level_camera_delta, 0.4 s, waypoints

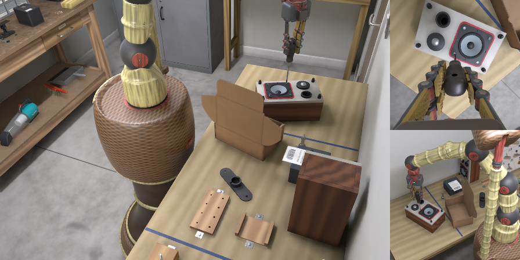R 324 662 1194, -1 100 -1, -93 -1 -37, 29. Base. Camera 935, -5 66 75, 100 7 0

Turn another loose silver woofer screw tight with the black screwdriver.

R499500498500388502492 B500500500
